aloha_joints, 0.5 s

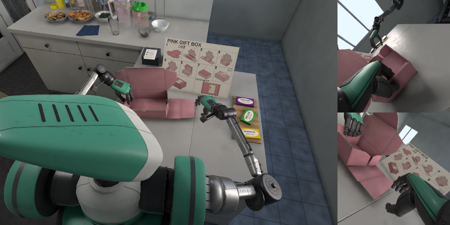R joints 28 62 -18 104 74 -39 -12, 590 -289 862, 33 17 -93, 81 44 38, 45, tips 15 17 124, 21 77 125, 4 76 125, -13 77 122, -28 79 109. L joints 75 20 -44 47 93 -92 -85, 614 114 853, 1 -15 -99, 21 97 -14, 3, tips 17 -37 124, 21 -56 126, 5 -53 125, -12 -49 121, -27 -55 109. Torso joints 196. Base. Camera -132 -155 1672, 64 3 -76, 7 -100 2
[1.316, 0.346, -0.765, 0.818, 1.618, -1.608, -1.482, 0.03, 0.017, -0.037, 0.124, 0.021, -0.056, 0.126, 0.005, -0.053, 0.125, -0.012, -0.049, 0.121, -0.027, -0.055, 0.109, 0.481, 1.074, -0.318, 1.809, 1.287, -0.673, -0.212, 0.47, 0.015, 0.017, 0.124, 0.021, 0.077, 0.125, 0.004, 0.076, 0.125, -0.013, 0.077, 0.122, -0.028, 0.079, 0.109, 0.196, 0.000, 0.000, 0.000]

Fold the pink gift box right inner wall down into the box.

[1.315, 0.343, -0.768, 0.802, 1.613, -1.604, -1.490, 0.00, 0.012, -0.066, 0.111, 0.019, -0.033, 0.116, 0.005, -0.048, 0.122, -0.011, -0.044, 0.119, -0.027, -0.055, 0.109, 0.477, 0.967, -0.375, 1.757, 1.253, -0.585, -0.291, 0.47, 0.015, 0.017, 0.124, 0.020, 0.077, 0.125, 0.004, 0.076, 0.125, -0.013, 0.077, 0.121, -0.028, 0.080, 0.109, 0.195, 0.000, 0.000, 0.000]
